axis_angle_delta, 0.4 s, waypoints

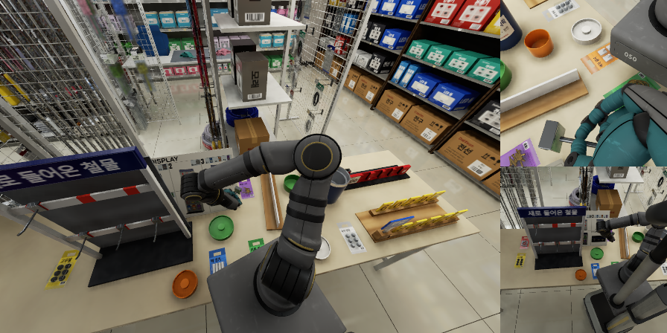R 360 2 216, 63 -43 -65, -78 -32 -54, 0, tips 15 31 90, 16 43 92, 6 37 55. Base. Camera 10 122 764, 61 -32 -73, -46 -89 0

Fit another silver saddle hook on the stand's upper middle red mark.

position: -3.0 9.5 2.8; rotation: -0.34 -0.04 0.94 11.8; thumb: 0.0 0.4 -0.2; index: 0.1 -0.4 -0.2; middle: 0.0 0.0 0.0
base: 0.0 0.0 0.0
